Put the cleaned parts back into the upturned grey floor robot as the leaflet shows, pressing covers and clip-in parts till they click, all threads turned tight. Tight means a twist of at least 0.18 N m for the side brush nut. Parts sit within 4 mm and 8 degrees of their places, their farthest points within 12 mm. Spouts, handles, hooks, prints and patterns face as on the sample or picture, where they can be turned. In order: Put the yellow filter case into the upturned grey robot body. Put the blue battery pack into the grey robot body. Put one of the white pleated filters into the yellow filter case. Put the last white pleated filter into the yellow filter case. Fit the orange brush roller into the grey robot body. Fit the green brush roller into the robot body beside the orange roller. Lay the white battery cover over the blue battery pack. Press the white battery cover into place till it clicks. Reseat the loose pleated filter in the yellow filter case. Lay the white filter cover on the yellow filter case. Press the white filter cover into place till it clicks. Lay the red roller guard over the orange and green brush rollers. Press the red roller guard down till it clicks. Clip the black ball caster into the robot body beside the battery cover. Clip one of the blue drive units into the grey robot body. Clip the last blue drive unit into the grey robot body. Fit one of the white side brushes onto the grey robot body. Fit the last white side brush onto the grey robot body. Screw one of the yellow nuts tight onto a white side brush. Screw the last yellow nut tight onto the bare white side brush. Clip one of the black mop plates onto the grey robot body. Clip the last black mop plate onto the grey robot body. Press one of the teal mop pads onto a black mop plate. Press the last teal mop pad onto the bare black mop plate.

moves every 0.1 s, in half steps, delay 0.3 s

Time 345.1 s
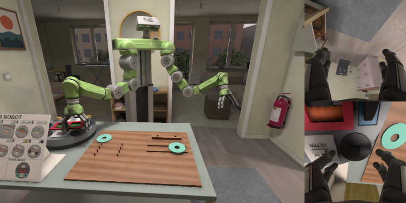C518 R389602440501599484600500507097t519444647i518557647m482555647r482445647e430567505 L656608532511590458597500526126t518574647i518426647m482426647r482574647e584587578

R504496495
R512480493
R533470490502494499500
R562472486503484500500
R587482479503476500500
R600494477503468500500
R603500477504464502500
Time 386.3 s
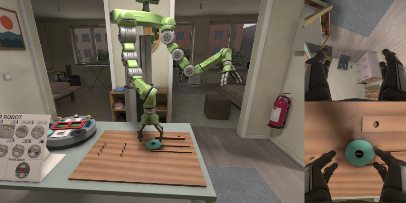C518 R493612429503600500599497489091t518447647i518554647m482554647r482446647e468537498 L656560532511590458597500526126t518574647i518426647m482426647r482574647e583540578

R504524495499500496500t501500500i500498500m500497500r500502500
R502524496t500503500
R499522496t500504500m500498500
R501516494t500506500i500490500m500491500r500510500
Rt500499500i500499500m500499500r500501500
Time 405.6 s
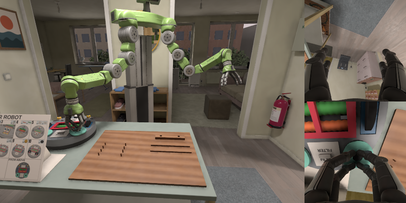C518 R387601443497600499600503507001t519494645i518511646m482510647r482493645e430531501 L657560534511590457597500526126t518574647i518426647m482426647r482574647e583539577

Rr500501502
Rr500503501
Rr500505500
R499518496t499499500r500505499
R499514496
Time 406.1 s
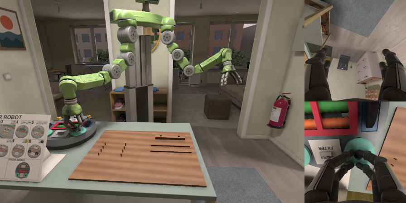C518 R386600442497600500600503507001t519492647i518509646m482509647r482489647e430531501 L656560532511590458597500526126t518574647i518426647m482426647r482574647e583540577

hold
R498510497r500497500
hold
R500506500
R508498507500500497500
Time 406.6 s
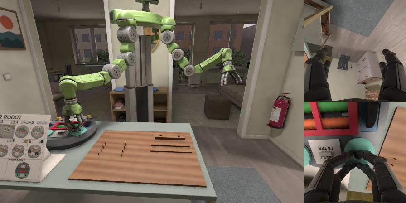C518 R386600442497600500600503507002t518491647i518509646m482509647r482494647e430531502 L656560532511590458597500526126t518574647i518426647m482426647r482574647e583539578

R513490510501500494500
R509492506499500496500
hold
hold
hold
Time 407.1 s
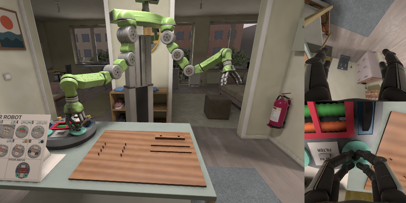C518 R388598444500600500600500507002t518491647i518509646m482509647r482491647e431532504 L656560532511590458597500526126t518574647i518426647m482426647r482574647e583539578

R498508491499500498500t501498500i500503501m500502500r500498500
R498508491497500500500t501492500i500508501m500508500r500492500
R500506493496500501500t501487500i500513500m500513500r500487500
R501506492496500501500
R500506490494500499500
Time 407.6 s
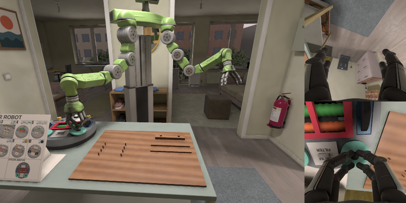C518 R389598444501600499600500507005t518490647i518510647m482510647r482490647e431532504 L656560532511590458597500526126t518574647i518426647m482426647r482574647e583539578

hold
R498508491497500500500
R500508490494500499500
R500506490494500499500
R498504491496500501500
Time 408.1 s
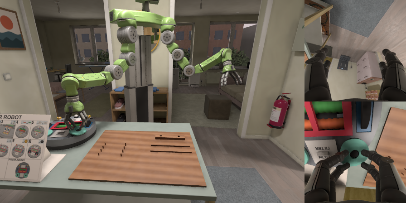C518 R389598443500600495600500507029t519477647i518522646m482522647r482478647e432533506 L656560532511590458597500526126t518574647i518426647m482426647r482574647e583539578

R498506491496500501500
R500508493496500498500
R498506491496500498500
R498506491494500499500
R500506493
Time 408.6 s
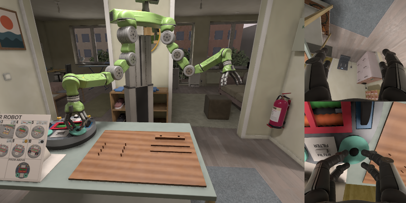C518 R390598441501599490600500507029t519477647i518522647m482522647r482478647e433534507 L656560532511590458597500526126t518574647i518426647m482426647r482574647e583539578

R500508493496500501500
R498510491
R500514493497500500500
R497518492
R496522495
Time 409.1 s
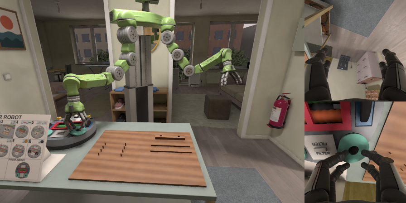C518 R390598440501599486600500507029t519477647i518522647m482522647r482478647e433535508 L656560532511590458597500526126t518574647i518426647m482426647r482574647e583539578

R496522495
R495522496t499499500
R495526496
R495530496t499497501
R498536497
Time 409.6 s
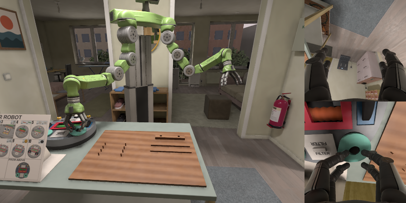C518 R389600440500599484600501507027t519480646i518522647m482522647r482478647e433535508 L656560533511590458597500526126t518574647i518426647m482426647r482574647e583539578

R502540496t500495503
R503540498t500495503
R504536499i500500501
R504524499t500494503
R504508499t500494503
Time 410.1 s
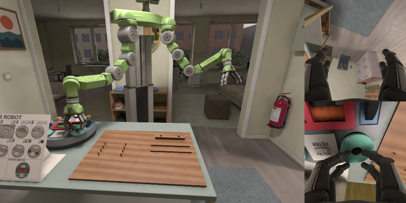C518 R388601439499599484600502507027t518480645i518523646m482522647r482478647e432535507 L656560533511590458597500526126t518574647i518426647m482426647r482574647e583539578

R503494498
R502482499t500496502
R500482497
hold
Rt500502499
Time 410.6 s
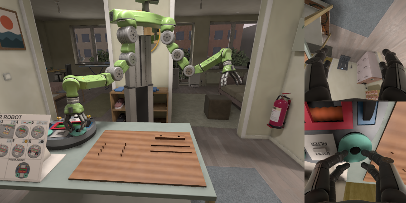C518 R389599439501599485600500507031t518475648i518522647m482522647r482478647e433535508 L656560532511590458597500526126t518574647i518426647m482426647r482574647e583540578

Rt500504498
Rt500508498i500497500m500497500r500503500
R495508496502508499500t500508499i500495500m500495500r500506500
R494508499502516499500i500495500m500495500
R493506500502526499500t500505500i500495500m500494500r500506500
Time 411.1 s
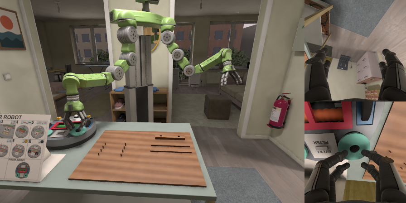C518 R389597440501599484600500507030t518476647i518522647m482522647r482478647e433535508 L656560532511590458597500526126t518574647i518426647m482426647r482574647e583539578

R493506500503532500500t500505500i500495500m500495500r500506500
R490508500504534499500t500505500i500495500m500494500r500506500
R490508500504536499500t500505500i500494500m500494500r500505500
R489508498503536498500t500505498i500492497m500492497r500508497
R489506498503536498500t500516493i500477489m500477489r500523489
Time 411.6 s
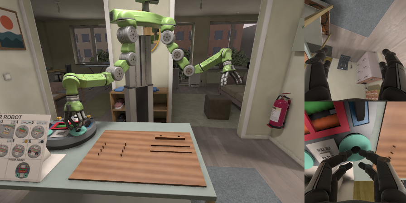C518 R388597441499599486599499486013t518486647i518515647m482515647r482486647e433535508 L656560532511590458597500526126t518574647i518426647m482426647r482574647e583539578

R490506500504536499500t500500501i500499500m500500501r500499500
R491508502503534500500t500497502m500504502r500496502
R490508500503534500500
R490506500503532498500
R493510498503524498500
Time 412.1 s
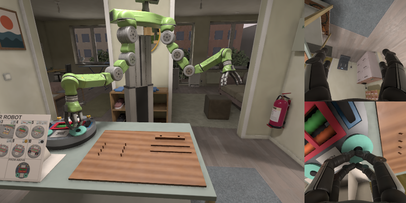C518 R385598442496599490589499454000t518492646i518507645m482507646r482493645e432535507 L656560532511590458597500526126t518574647i518426647m482426647r482574647e583539578

R495514496503516500500
R496518495
R496520498500502500500
R494518499
R494516502t500499500
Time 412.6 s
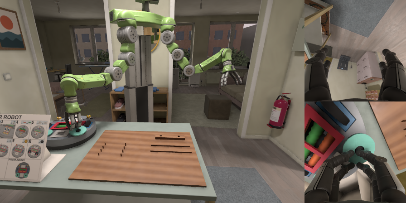C518 R384599443494600494576500435003t518491647i518509646m482510646r482491646e431535506 L656560532511590458597500526126t518574647i518426647m482426647r482574647e583539578

R492512503
R491510502t500498501
hold
R498506497
R502496496502500499500
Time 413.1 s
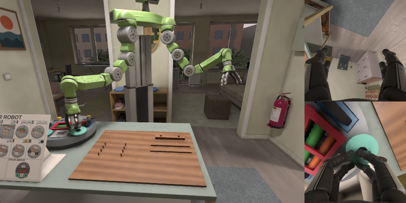C518 R383601444495600493575500434003t518490646i518509646m482510646r482491646e431536506 L656560532511590458597500526126t518574647i518426647m482426647r482574647e583539578

R509486496503500498500
R525490494508500494500t500501500
R535498494513500490500
R524504492
hold
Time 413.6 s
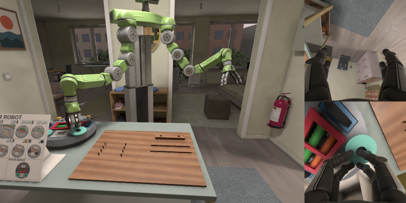C518 R384598444496600495575500434004t518489647i518510646m482510646r482491646e431535507 L656560532511590458597500526126t518574647i518426647m482426647r482574647e583539578

hold
hold
hold
hold
R499504496
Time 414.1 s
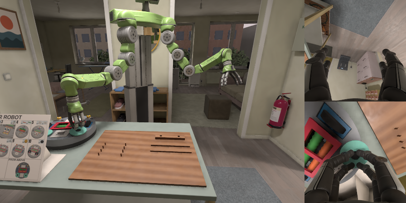C518 R389598444500600500575500434003t518490647i518510646m482510646r482491646e432534504 L656560532511590458597500526126t518574647i518426647m482426647r482574647e583539578

R500504497
hold
hold
hold
R496518495
R496528495
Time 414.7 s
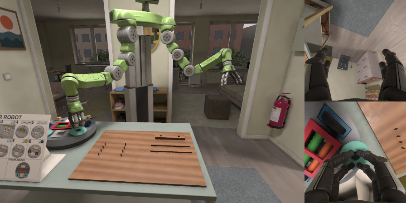C518 R389598444500600500575500434003t518490647i518510646m482510646r482491646e432534505 L656560532511590458597500526126t518574647i518426647m482426647r482574647e583539578

R498530494
R498526494
R499528496
R499532496500500497500
R499534496r500499500
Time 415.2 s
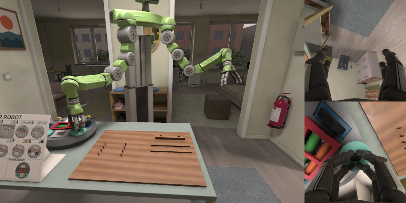C518 R389601444499600500575500434004t518490647i518510646m482510646r482491646e432535504 L656560532511590458597500526126t518574647i518426647m482426647r482574647e583539578

R500540497t500499500
R502542496i500500501r500498501
R502538496m500500501
R500522497t500504499i500494498m500494498r500506498
R500504497i500493497m500493497r500508497
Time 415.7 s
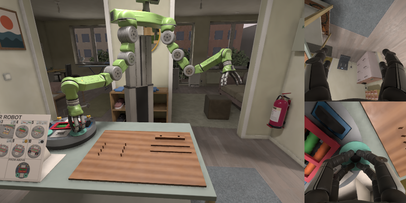C518 R389603444500600499575500434003t519490646i518510646m482510646r482491646e431535503 L656560533511590458597500526126t518574647i518426647m482426647r482574647e583539578

R500486497t500505498m500493497r500508497e516496528 Le504498509
R500470497t500498502i500504502m500503502r500497502
R502476499
Rt500498501r500497501
Rm500502500
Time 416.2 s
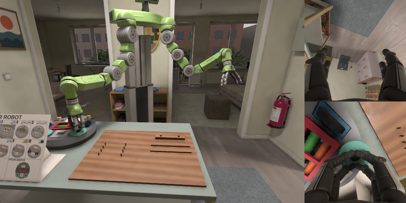C518 R388600444501600500575499434000t519493645i518506644m482506645r482494645e431534504 L655560531512590458597500526126t518574647i518426647m482426647r482574647e583540578

hold
hold
R496508495
R498492497t500494500i500506500m500506500r500494500
R498466497t500489500i500512500m500511500r500489500
